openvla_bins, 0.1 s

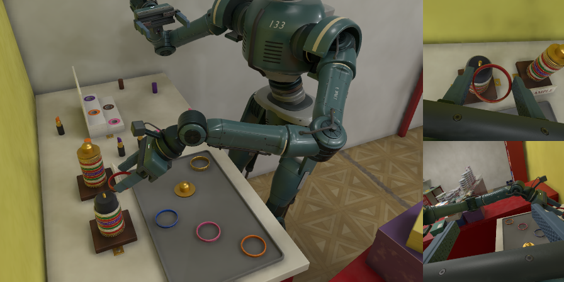R -125 -317 983, 47 57 -67, -88 34 -34, 110. L -205 82 808, -79 53 31, -7 -59 80, 58. Base. Camera 703, 0 -81 -59

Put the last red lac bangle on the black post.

128 128 128 128 128 128 255 120 131 124 127 127 126 130 128 128 128
